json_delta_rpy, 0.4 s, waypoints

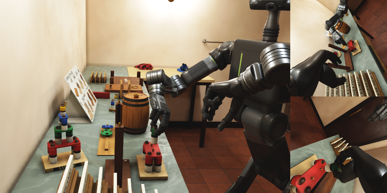R 537 29 185, 36 10 -93, -7 99 8, 20, tips 15 27 124, 24 63 125, 7 63 125, -10 43 56, -22 42 51. L 518 343 343, 34 -11 -93, 3 99 -11, 42, tips 15 -18 125, 24 -75 125, 6 -76 126, -10 -40 66, -21 -40 59. Base. Camera 976 889 602, -39 -87 -28, -92 40 5

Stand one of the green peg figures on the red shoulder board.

{"right": {"position": {"x": 1.1, "y": -2.7, "z": -11.8}, "rotation": {"roll": -0.1, "pitch": 0.0, "yaw": -0.4}, "grip": 0.06, "thumb": {"thumb_x": 0.8, "thumb_y": 12.0, "thumb_z": -3.1}, "index": {"index_x": -1.1, "index_y": -6.2, "index_z": -1.8}, "middle": {"middle_x": -0.2, "middle_y": -5.1, "middle_z": -1.7}, "ring": {"ring_x": -0.1, "ring_y": 0.2, "ring_z": -0.1}, "little": {"little_x": 0.3, "little_y": 0.0, "little_z": -0.1}}, "left": {"position": {"x": 0.4, "y": -0.3, "z": -0.6}, "rotation": {"roll": 0.5, "pitch": 0.1, "yaw": 0.0}, "thumb": {"thumb_x": 0.1, "thumb_y": 0.5, "thumb_z": 0.0}, "middle": {"middle_x": 0.0, "middle_y": -0.1, "middle_z": 0.0}, "ring": {"ring_x": -0.1, "ring_y": 0.0, "ring_z": 0.0}, "little": {"little_x": 0.2, "little_y": 0.0, "little_z": 0.1}}, "base": {"forward": -0.2, "left": 0.4, "turn_left": 0.0}}
